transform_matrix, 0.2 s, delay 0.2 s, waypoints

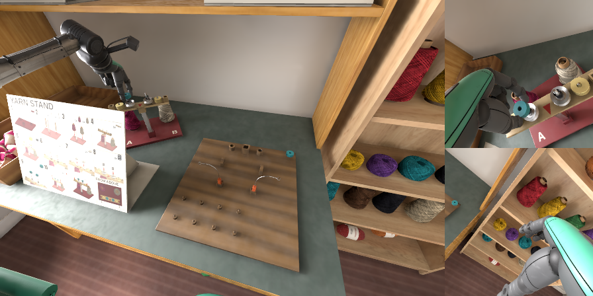R 352 -371 435, 0 1 -100, 100 0 0, 96, tips 15 -12 123, 21 106 124, 4 106 125, -13 107 122, -28 104 102. L 618 477 218, 1 -1 -100, -85 -53 0, 4, tips 2 -35 124, 27 -62 126, 7 -45 70, -10 -42 63, -22 -41 56. Base. Head 12 39. Camera 126 18 508, 70 17 -70, 21 -98 -2
right matrix: 0.002 1.000 -0.001 0.352 1.000 -0.002 0.005 -0.371 0.005 -0.001 -1.000 0.435; gripper: 0.096; thumb: 0.015 -0.012 0.123; index: 0.021 0.106 0.124; middle: 0.004 0.106 0.125; ring: -0.013 0.107 0.122; little: -0.028 0.104 0.102
left matrix: 0.526 -0.851 0.010 0.618 -0.851 -0.526 -0.009 0.477 0.013 -0.004 -1.000 0.218; gripper: 0.004; thumb: 0.002 -0.035 0.124; index: 0.027 -0.062 0.126; middle: 0.007 -0.045 0.070; ring: -0.010 -0.042 0.063; little: -0.022 -0.041 0.056
base: 0.000 0.000 0.000
head: 0.214 0.675

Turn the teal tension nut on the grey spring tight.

right matrix: 0.001 1.000 -0.001 0.352 1.000 -0.001 -0.001 -0.370 -0.001 -0.001 -1.000 0.435
left matrix: 0.525 -0.851 0.010 0.618 -0.851 -0.525 -0.010 0.476 0.013 -0.004 -1.000 0.217; gripper: 0.007; thumb: -0.001 -0.032 0.124; index: 0.032 -0.065 0.125; little: -0.021 -0.041 0.055
head: 0.217 0.675
